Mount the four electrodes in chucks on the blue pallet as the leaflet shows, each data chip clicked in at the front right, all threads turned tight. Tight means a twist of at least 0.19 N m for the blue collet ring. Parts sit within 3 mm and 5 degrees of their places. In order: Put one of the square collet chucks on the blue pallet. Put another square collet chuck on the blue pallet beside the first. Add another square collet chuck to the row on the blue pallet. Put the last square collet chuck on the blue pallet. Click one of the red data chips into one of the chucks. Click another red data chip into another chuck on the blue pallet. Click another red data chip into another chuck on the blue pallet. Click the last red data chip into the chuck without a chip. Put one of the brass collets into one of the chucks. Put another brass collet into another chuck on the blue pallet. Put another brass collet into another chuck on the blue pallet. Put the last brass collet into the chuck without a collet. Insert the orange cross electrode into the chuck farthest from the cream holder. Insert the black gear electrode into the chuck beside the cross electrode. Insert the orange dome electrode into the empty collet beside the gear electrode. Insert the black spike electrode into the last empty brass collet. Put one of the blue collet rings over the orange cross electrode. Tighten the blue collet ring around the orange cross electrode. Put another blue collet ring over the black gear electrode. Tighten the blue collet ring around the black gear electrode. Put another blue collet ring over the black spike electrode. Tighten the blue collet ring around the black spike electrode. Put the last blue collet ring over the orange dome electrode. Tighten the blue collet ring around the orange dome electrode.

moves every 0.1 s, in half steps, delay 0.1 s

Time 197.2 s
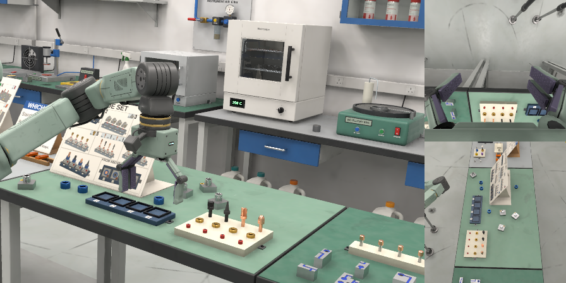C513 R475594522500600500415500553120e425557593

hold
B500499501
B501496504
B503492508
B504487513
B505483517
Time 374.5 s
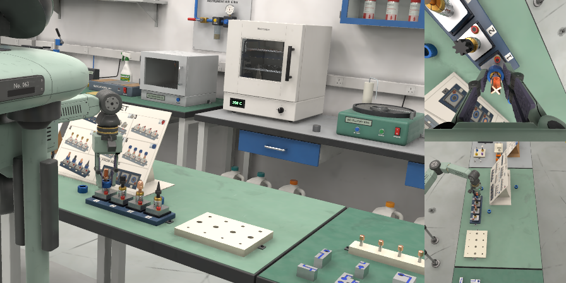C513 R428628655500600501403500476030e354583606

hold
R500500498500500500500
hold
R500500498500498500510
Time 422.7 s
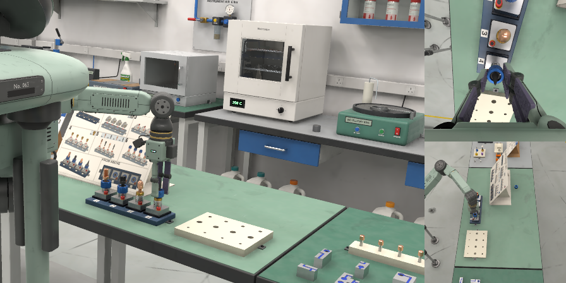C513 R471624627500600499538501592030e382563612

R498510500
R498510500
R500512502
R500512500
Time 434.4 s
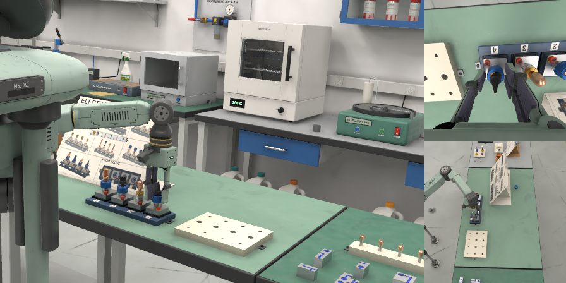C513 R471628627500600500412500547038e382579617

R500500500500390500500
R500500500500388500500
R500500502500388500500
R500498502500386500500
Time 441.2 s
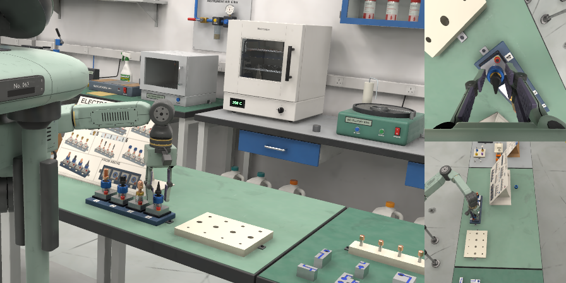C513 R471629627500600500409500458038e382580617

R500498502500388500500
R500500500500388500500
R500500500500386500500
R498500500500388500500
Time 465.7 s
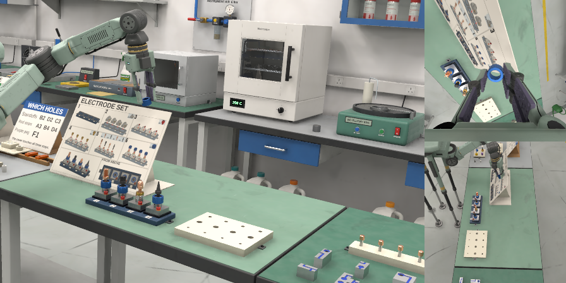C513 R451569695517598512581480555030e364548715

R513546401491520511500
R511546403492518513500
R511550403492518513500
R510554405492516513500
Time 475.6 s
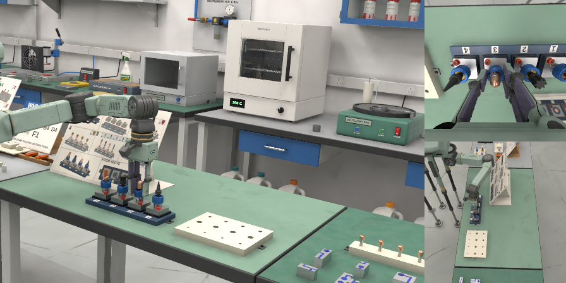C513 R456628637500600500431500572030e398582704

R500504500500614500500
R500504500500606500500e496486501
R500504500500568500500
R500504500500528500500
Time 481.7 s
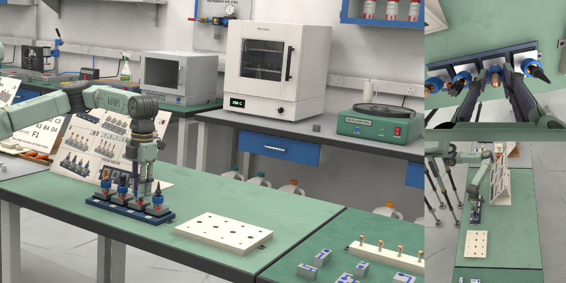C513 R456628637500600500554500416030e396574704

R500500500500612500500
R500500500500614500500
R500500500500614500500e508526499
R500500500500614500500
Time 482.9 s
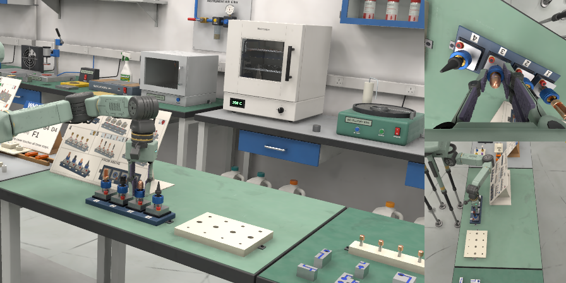C513 R457628637500600500407500536030e398582704

R500500500500610500500
R500500500500614500500e496492503
R500500500500614500500e494482503
R500500500500610500500
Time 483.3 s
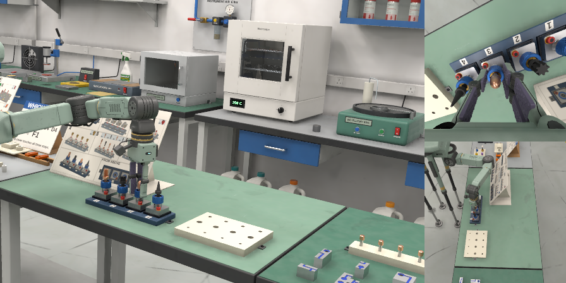C513 R456628637500600500453500588030e398582704

R500500500500576500500
R500500500500532500500
hold
hold
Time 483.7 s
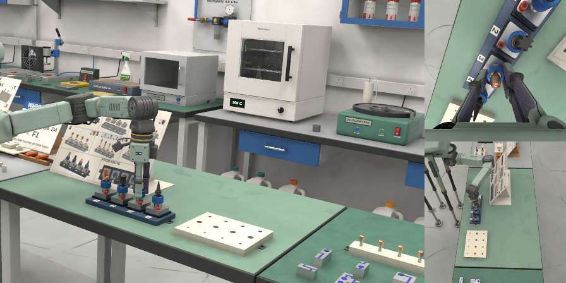C513 R456628637500600500506500600030e398582704

R500500500500500500510
R500500500500500500508
hold
hold
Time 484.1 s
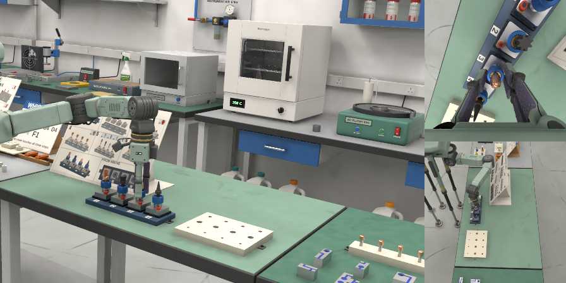C513 R456628637500600500506500600038e398582704

R500500500500484500500
R500500500500442500500
R500500500500404500500
R500500500500388500500
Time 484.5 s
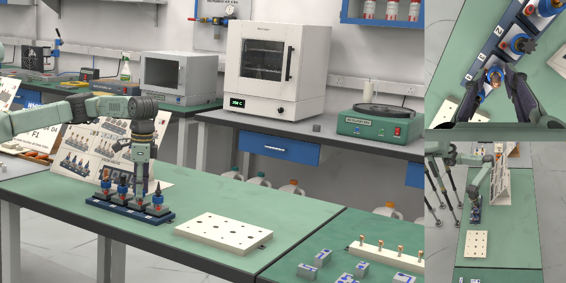C513 R456628637500600500478500597038e398580704

R502500500500388500500
R502500502500386500500
R500500500500386500500
R500498500500388500500
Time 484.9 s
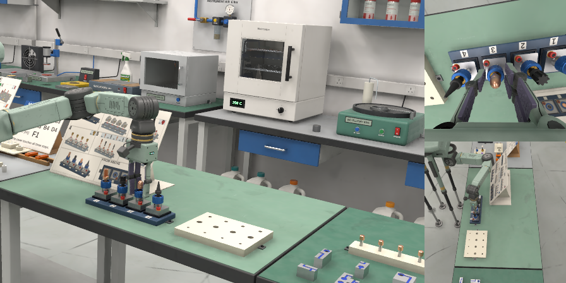C513 R457628637500600500413500549038e397576703

R500500500500388500500
R500500502500388498500
R500500502500388500500
R500500500498388500500
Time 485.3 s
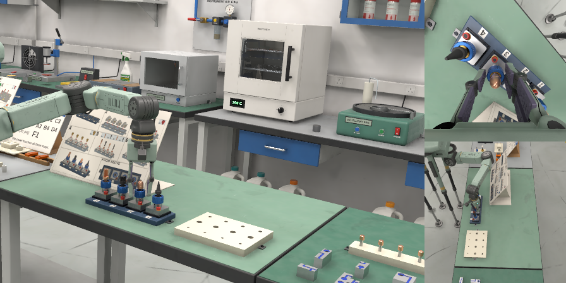C513 R457628637500600501405500469038e395571703

R500500500500386500500
R498500500500388500500
R500498500500388500500e494482497
R500500502500388500500e500504502
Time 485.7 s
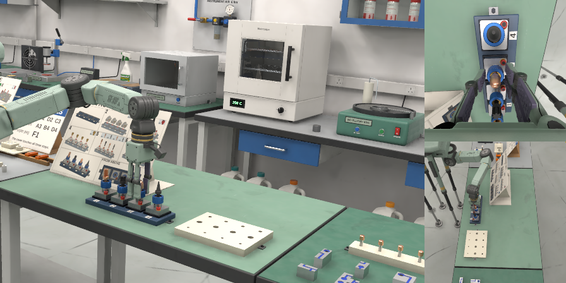C513 R456628637500600500450500413038e394567702

R500500500500388500500
R498500500500386500500e498494500
R498498500500388500500e502506502
R500500500500386500500
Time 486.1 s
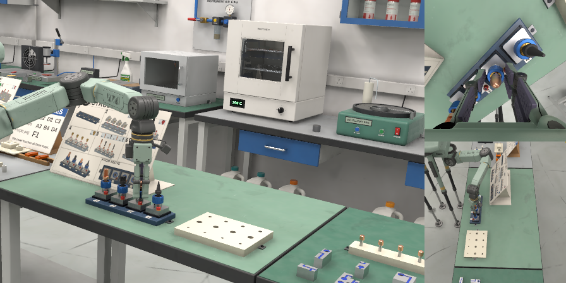C513 R456628637500600500541500409038e394566703

R500502500500388500500e502502498
R500500498500386500500e502506500
R500500498500388500500
R500500500500388500500
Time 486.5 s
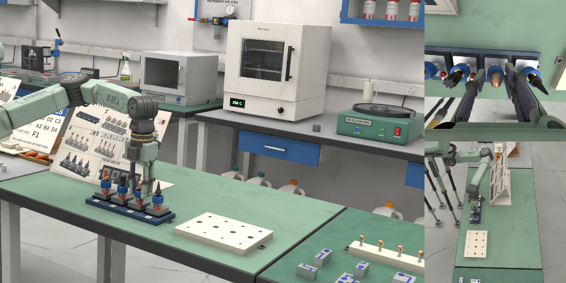C513 R456628637500600500591500459038e394567703

R500498500500406500500
R500500502500448500500
R500500500500484500500
hold
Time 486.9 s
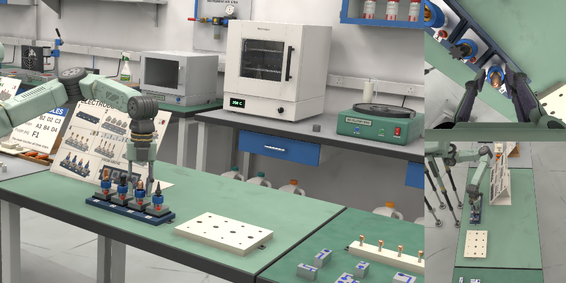C513 R456628637500600500598500521038e393562701

R500500500500500500483
hold
hold
hold
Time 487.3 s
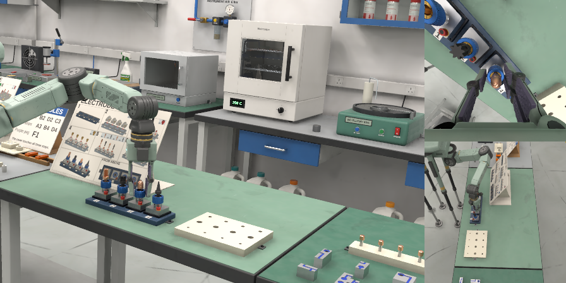C513 R456628637500600500597500523031e393562701

hold
hold
R500500500500518500500
R500500500500560500500e507524507
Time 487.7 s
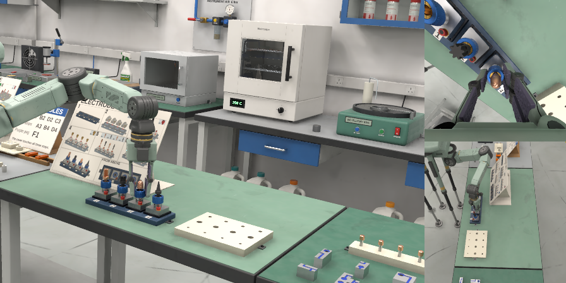C513 R456628637500600500597500523030e393562701

R500500500500596500500
R500500500500610500500
R500500500500612500500
R500500500500612500500
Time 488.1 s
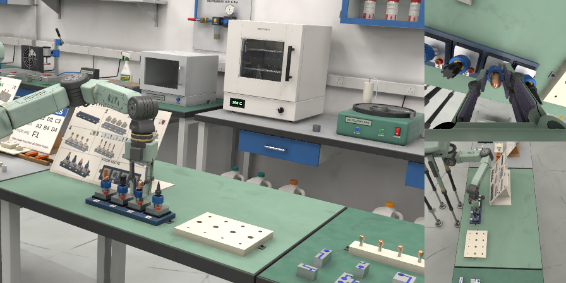C513 R456628637500600500593500463030e394567703

R500500500500612500500
R500500500500614500500
R500500500500614500500
R500500500500612500500
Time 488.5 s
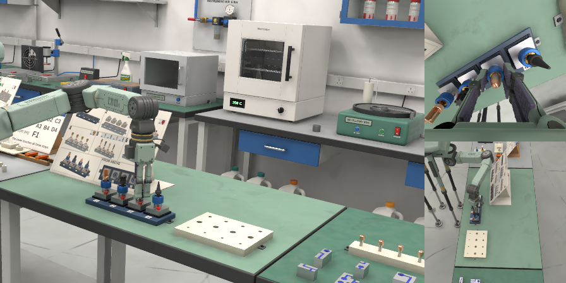C513 R457628637500600500535500406030e395572704

R500500500500612500500e506528503
R500500500500612500500
R500500500500612500500
R500500500500614500500
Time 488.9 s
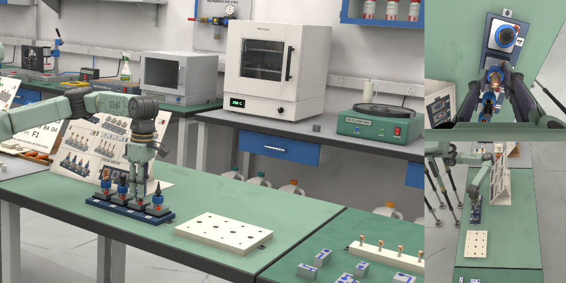C513 R457628637500600500445500416030e397579704

R500500500500612500500
R500500500500612500500
R500500500500612500500
R500500500500614500500
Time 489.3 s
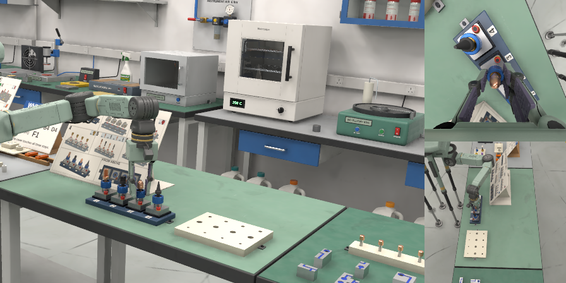C513 R457628637500600500401500484030e398582704

R500500500500614500500e500500500
R500500500500614500500e496488501
R500500500500614500500
R500500500500614500500
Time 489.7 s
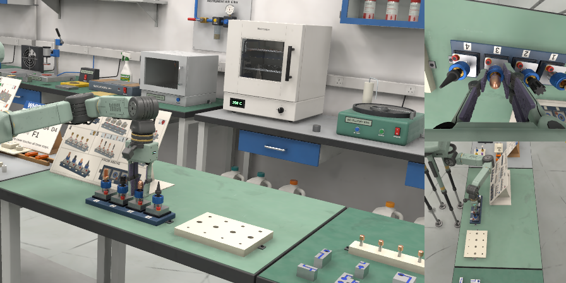C513 R456628637500600500422500562030e398581704

R500500500500596500500
R500500500500552500500
hold
hold
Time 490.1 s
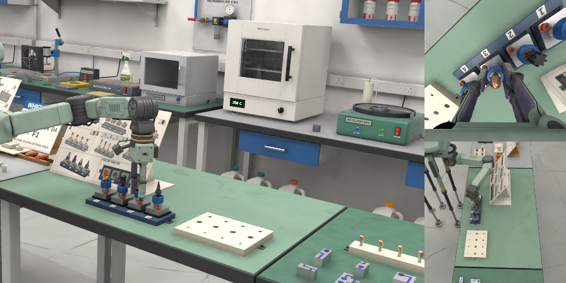C513 R456628637500600500466500594030e398583704

R500500500500500500510
R500500500500500500508
hold
hold
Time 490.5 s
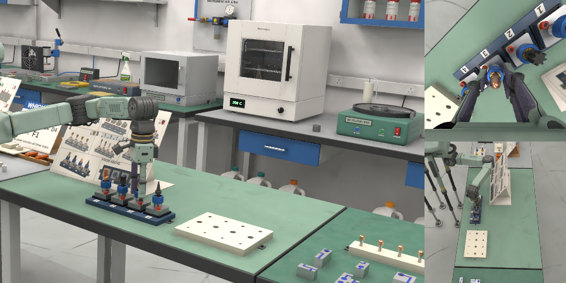C513 R456628637500600500466500594035e398583704

R500500500500496500500
R500500500500462500500
R500500500500418500500
R500500500500394500500
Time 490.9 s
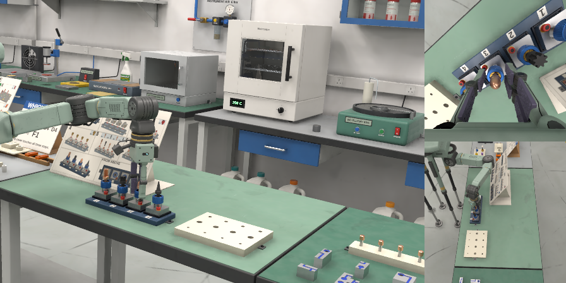C513 R456628637500600500448500586038e398582704

R500500500500390500500
R500500500500390500500
R500500502500388500500
R500498502500388500500
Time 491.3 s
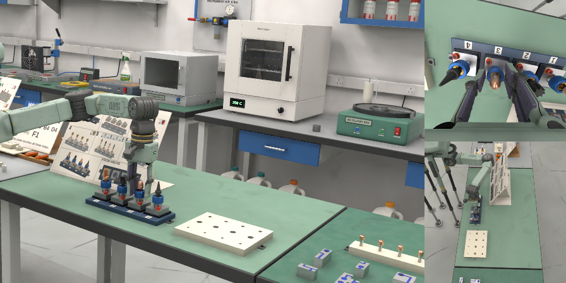C513 R456628637500600500402500521038e397577704

R500498500500388500500e496488501
R500500500500386500500
R500502500500386500500
R500500502500388500500
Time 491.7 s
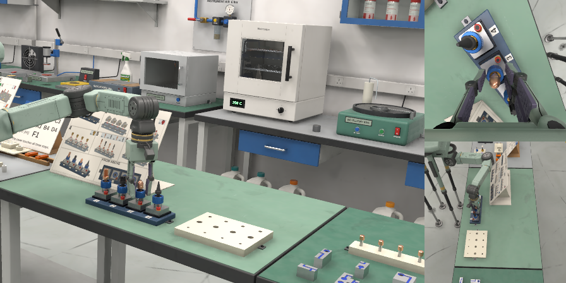C513 R456628637499600500414500449038e396575703

R500498502500388500500
R500500500500386500500
R500500500500388500500
R500500500500386500500
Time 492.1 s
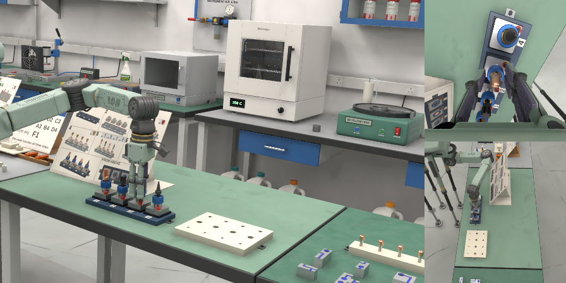C513 R456628637500600500489500401038e395568703

R500498500500388500500
R498500500500386500500e500500500
R500500500500388500500e502508502
R500502500500388500500e502504500
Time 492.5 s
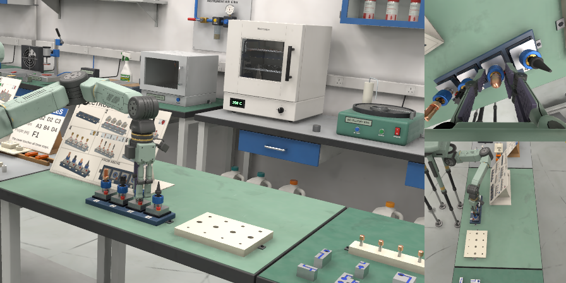C513 R456628637500600500567500425038e394567703

R500500500500388500500e502504500
R500500498500388500500
R500500500500390500500e497482494
R500498500500424500500
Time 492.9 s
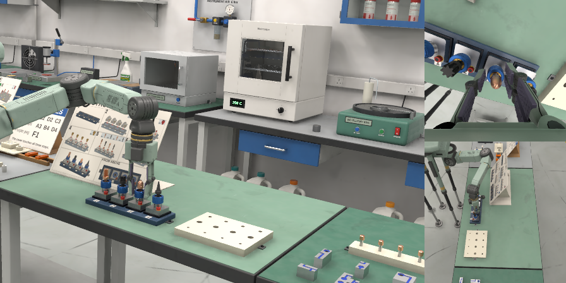C513 R456629637500600500599500488038e394566702

R500500500500470500500
R500500500
R500500500500500500483
hold
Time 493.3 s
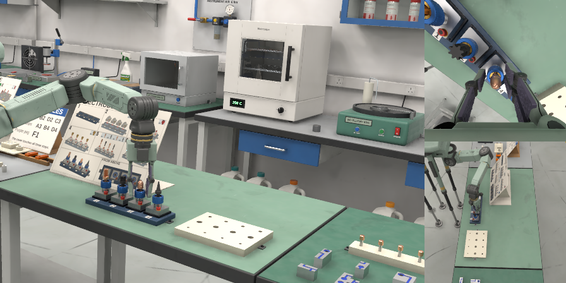C513 R456628637500600500597500522038e393564702

hold
hold
R500500500
hold
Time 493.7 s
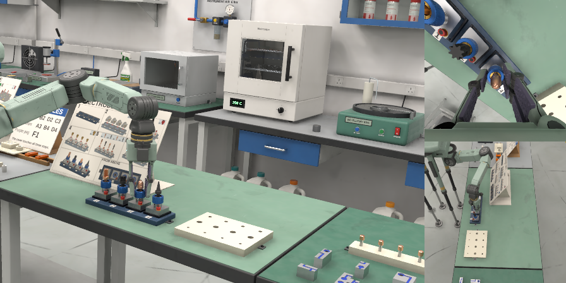C513 R456628637500600500597500522030e393564702

R500500500500504500500
R500500500500538500500
R500500500500582500500
R500500500500606500500
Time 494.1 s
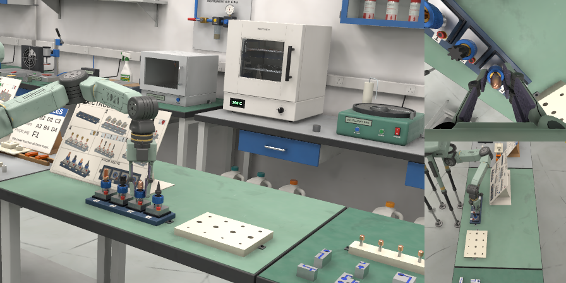C513 R456628637500600500599500512030e393565702

R500500500500610500500
R500500500500612500500
R500500500500614500500
R500500500500612500500
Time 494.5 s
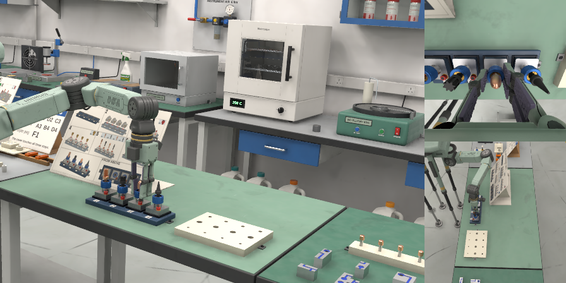C513 R456628637500600500577500436030e395570703

R500500500500614500500e508530503
R500500500500612500500
R500500500500614500500
R500500500500614500500
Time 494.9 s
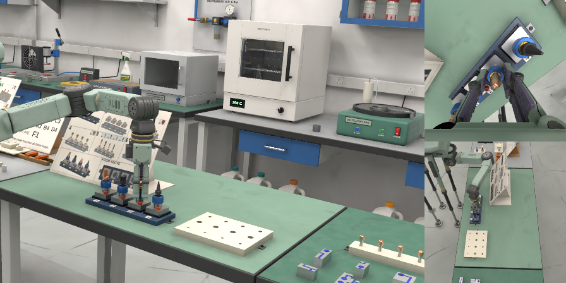C513 R457628637500600500505500400030e396576704

R500500500500612500500
R500500500500612500500
R500500500500612500500
R500500500500614500500
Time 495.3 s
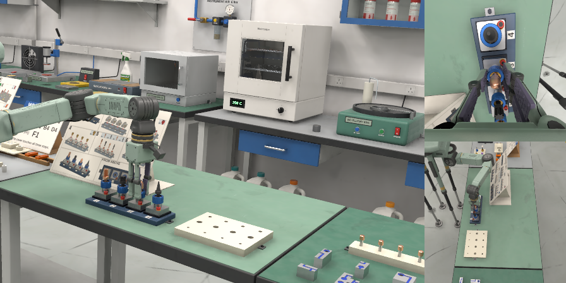C513 R457628637500600500429500429030e397579704

R500500502500612500500
R500500502500612500500
R500500500500614500500
R500500500500606500500e498490500
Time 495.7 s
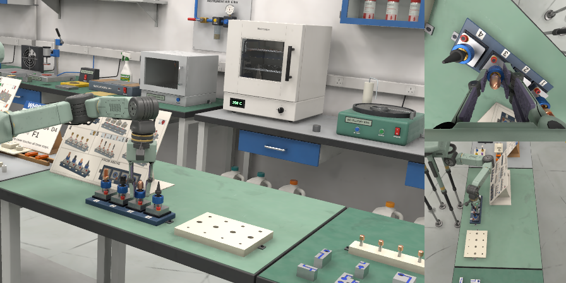C513 R457629637500600500401500515030e398583704

R500500502500600500500
R500500502500580500500
R500500502500564500500
R500500500500540500500
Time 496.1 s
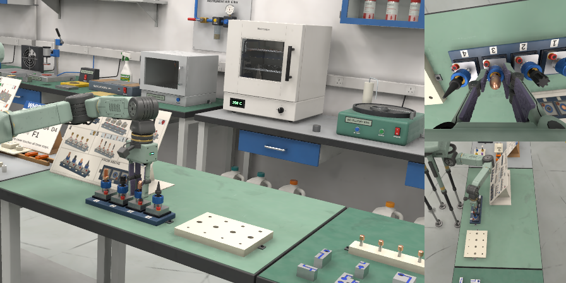C513 R456629637500600500431500572030e398582704

hold
hold
R500500502500502500516
hold
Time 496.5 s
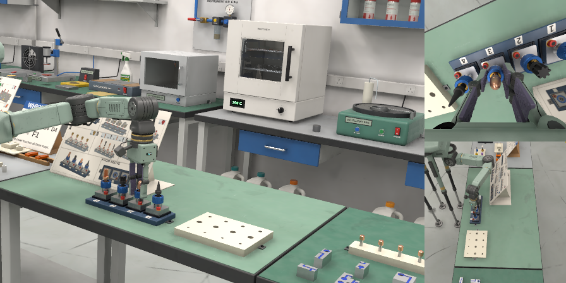C513 R456629637500600500440500580030e398583704

hold
hold
hold
hold
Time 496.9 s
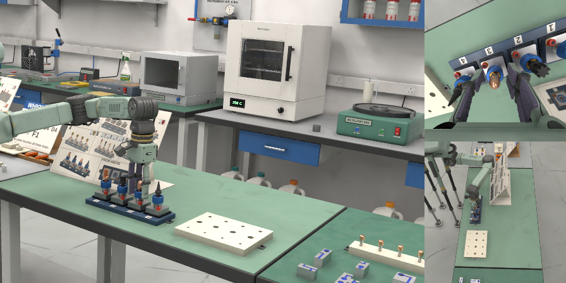C513 R456629637500600500440500580046e398583704

hold
R500478500
R500454500e495454493
R500428498e492428487
R499412496
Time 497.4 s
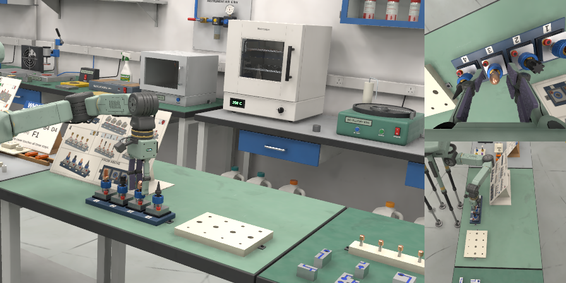C513 R456624637500600500440500580046e397579703

R488406482
R480408467
R477416463
R476426465
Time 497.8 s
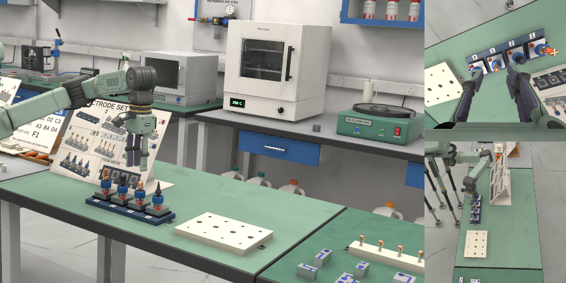C513 R454604633500600500440500580046e396566699

R476444465
R477464463
R473490458
R471506458
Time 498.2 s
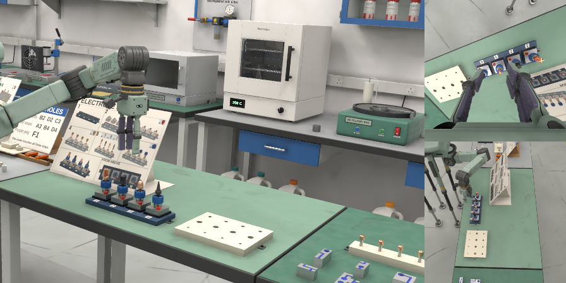C513 R449592625500600500440500580046e397559694

R478516467
R487520478
R493514491
hold
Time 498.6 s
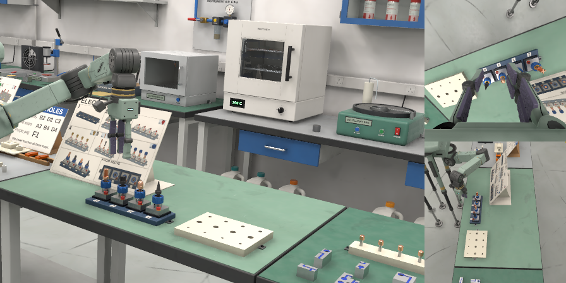C513 R444595618500600500440500580046e398559692

R500500500
hold
hold
hold
